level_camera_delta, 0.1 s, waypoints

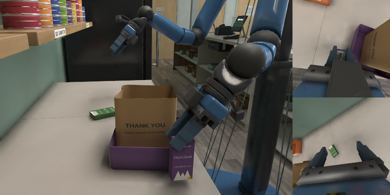R -143 141 1075, -63 71 -32, -8 36 93, 94. L 66 255 470, -63 77 -9, -14 0 99, 29. Camera 374, 0 32 95, 100 0 0

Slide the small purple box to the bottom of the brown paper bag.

R500500500500500500500 L499435505500500500495
